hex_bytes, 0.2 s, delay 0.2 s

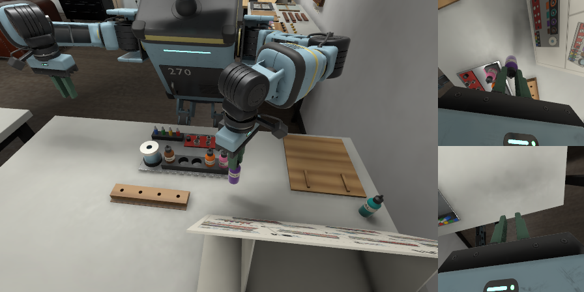R -483 373 601, 0 100 -1, -99 0 15, 19. L 49 402 344, 0 100 0, -59 0 -81, 18. Base. Camera 543, 1 71 70, 100 -2 0

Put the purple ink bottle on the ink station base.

800800800800800800D495BA851816800800800FFA800800800
